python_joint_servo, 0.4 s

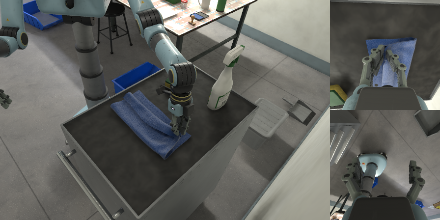R joints 30 0 86 0 -115 0, 516 -241 949, 0 0 -100, 0 -100 0, 104. L joints 63 24 31 11 -85 23, 652 505 1015, 17 5 -98, 68 -73 8, 5. Torso joints 554. Camera 1144 423 1665, -67 4 -74, -2 100 7
right.servo_j([0.518, 0.000, 1.504, 0.000, -2.012, 0.000])
right.gripper.move(0.104)
left.servo_j([1.107, 0.412, 0.539, 0.196, -1.492, 0.404])
left.gripper.move(0.005)
torso.move(0.554)

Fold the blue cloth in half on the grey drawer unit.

left.servo_j([1.081, 0.429, 0.499, 0.214, -1.404, 0.386])
left.gripper.move(0.000)
